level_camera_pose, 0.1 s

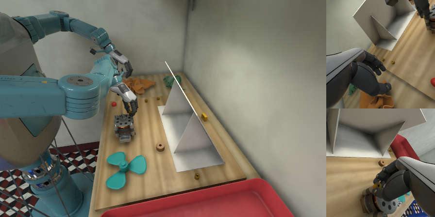R -143 435 560, 0 100 0, 75 1 -66, 8, tips 14 33 124, 24 56 125, 6 57 125. L -223 379 828, 0 100 0, -98 0 20, 32, tips 15 -23 124, 24 -71 125, 6 -70 125. Base. Camera 547, 0 60 80, 100 -1 0
R464609390500600500575501434008t500500500i500500500m500500500 L444595457500600500402500520032t500500500i500500500m500500500 B500500500

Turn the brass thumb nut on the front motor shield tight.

R464609390500600500555500416000t502511497i498493498m500494497 Lm500499500
